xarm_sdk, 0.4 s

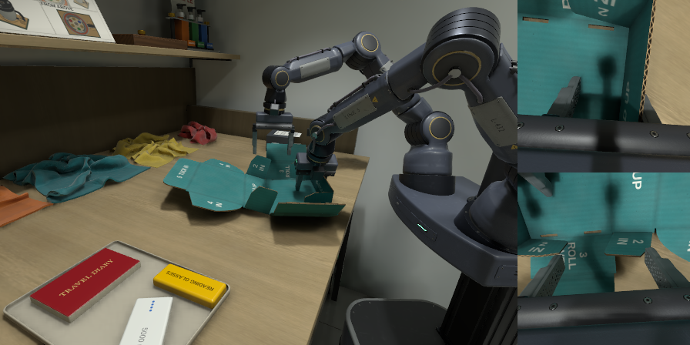R 570 -176 103, 0 0 -100, 100 2 0, 100. L 457 -93 17, 4 -42 -91, -100 -4 -2, 56. Base. Camera 636 689 363, -3 -93 -36, -100 2 4
right.set_servo_cartesian([569.8, -176.1, 103.3, -180.0, 0.0, 91.0])
right.set_gripper_position(772)
left.set_servo_cartesian([457.0, -92.7, 16.9, -178.5, -25.0, -88.6])
left.set_gripper_position(434)
base.move(0.0, 0.0, 0.0)

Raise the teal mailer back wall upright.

right.set_servo_cartesian([599.8, -175.7, 59.6, -180.1, 0.1, 91.0])
left.set_servo_cartesian([457.3, -92.3, 7.2, -180.1, -24.7, -88.0])
left.set_gripper_position(436)
base.move(0.0, 0.1, 0.0)
